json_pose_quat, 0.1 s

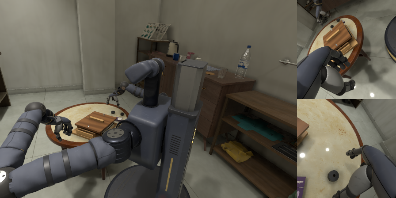R 578 -401 549, -1 0 -100, 100 0 -1, 96, tips 15 -12 123, 24 106 124, 6 106 125, -10 40 66, -21 39 59. L 432 183 647, 0 0 -100, -10 99 0, 36, tips 15 -21 124, 21 -72 126, 4 -72 126, -12 -73 122, -28 -75 109. Base. Camera -225 621 1199, 38 -83 -41, -89 -45 9
{"right": {"position": [0.578, -0.401, 0.549], "rotation": [0.003, -0.707, -0.707, 0.002], "gripper": 0.096, "thumb": [0.015, -0.012, 0.123], "index": [0.024, 0.106, 0.124], "middle": [0.006, 0.106, 0.125], "ring": [-0.010, 0.040, 0.066], "little": [-0.021, 0.039, 0.059]}, "left": {"position": [0.432, 0.183, 0.647], "rotation": [0.001, -0.051, 0.999, 0.001], "gripper": 0.036, "thumb": [0.015, -0.021, 0.124], "index": [0.021, -0.072, 0.126], "middle": [0.004, -0.072, 0.126], "ring": [-0.012, -0.073, 0.122], "little": [-0.028, -0.075, 0.109]}, "base": [0.000, 0.000, 0.000]}

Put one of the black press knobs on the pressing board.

{"right": {"position": [0.578, -0.401, 0.547], "thumb": [0.015, -0.005, 0.124], "index": [0.024, 0.103, 0.125], "middle": [0.007, 0.102, 0.125], "ring": [-0.010, 0.040, 0.067]}, "left": {"index": [0.021, -0.073, 0.126], "ring": [-0.012, -0.072, 0.122]}}
